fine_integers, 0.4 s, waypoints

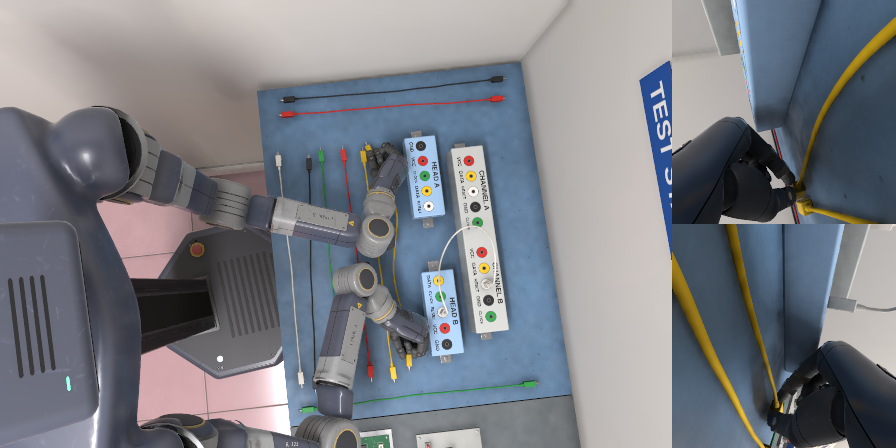R 466 -213 832, -15 -80 -57, 98 -19 0, 1, tips 15 36 125, 16 60 126, 6 43 74, -10 40 66, -22 39 60. L 500 233 838, -26 78 -57, -95 -32 -1, 0, tips 11 -38 125, 16 -54 126, 7 -44 74, -10 -40 66, -21 -39 60. Base. Camera 349 -27 2012, 2 11 -99, 97 -23 0
46632,-21290,83236,18207,15032,-9482,74,1511,3620,12482,1554,6045,12555,614,4343,7439,-976,4043,6570,-2163,3912,5961,50001,23254,83800,-19359,13876,10110,0,1099,-3847,12458,1626,-5354,12594,661,-4360,7386,-961,-4019,6615,-2114,-3885,5972,0,0,0

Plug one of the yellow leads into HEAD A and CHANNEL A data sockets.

46612,-21286,82996,18209,15034,-9486,37,1615,4735,12035,1667,5029,12197,618,4363,6994,-974,4044,6171,-2063,3912,5661,50027,23341,83737,-19344,13930,10077,0,1635,-5013,12063,1838,-4095,12169,661,-4361,7087,-961,-4019,6315,-2114,-3885,5772,9,-7,-1
